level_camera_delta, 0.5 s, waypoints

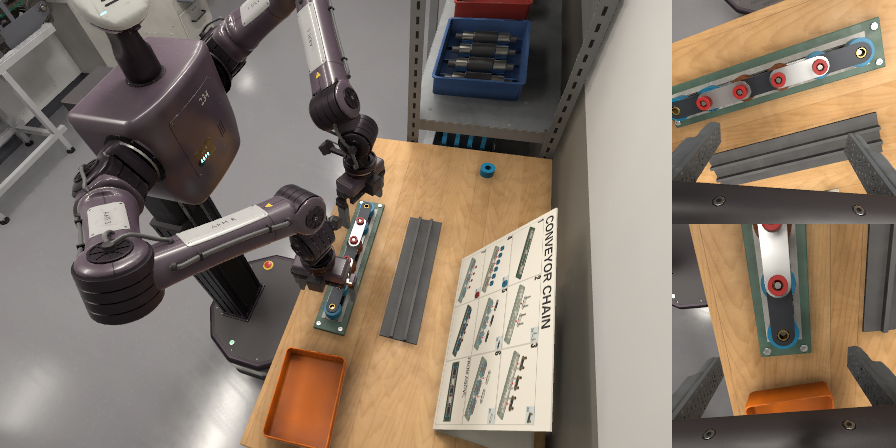R -117 807 413, 0 100 0, 95 0 -31, 110. L -29 741 588, -3 100 -5, 65 6 76, 110. Base. Camera 944, -10 80 59, 99 12 0

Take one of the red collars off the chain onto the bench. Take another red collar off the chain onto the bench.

R500500500 L496527520504416503500 B500500500
